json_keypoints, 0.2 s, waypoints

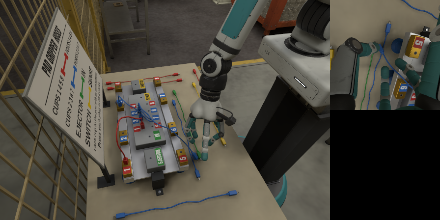R 486 167 114, 17 35 -92, 79 -61 -8, 42, tips 0 -29 147, 113 -37 129, 17 23 147, -17 23 146, -111 -36 131. Base. Camera 698 517 668, -16 -67 -73, -97 23 1
{"arm": {"points": [465.6, 125.2, 225.3, 461.4, 185.3, 117.0, 510.2, 148.1, 112.0], "thumb": [0.0, -29.0, 146.8], "index": [112.7, -36.7, 129.3], "middle": [17.0, 23.1, 146.7], "ring": [-16.7, 23.2, 146.3], "little": [-111.2, -36.2, 130.7]}, "base": [0.0, 0.0, 0.000]}

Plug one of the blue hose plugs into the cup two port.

{"arm": {"points": [458.0, 141.3, 200.0, 454.7, 199.3, 90.5, 499.1, 157.0, 84.2], "thumb": [0.0, -29.1, 146.8], "index": [112.5, -36.7, 129.8], "middle": [16.6, 23.5, 146.7], "ring": [-16.7, 23.4, 146.3], "little": [-113.0, -36.7, 128.9]}, "base": [0.0, -0.2, 0.000]}
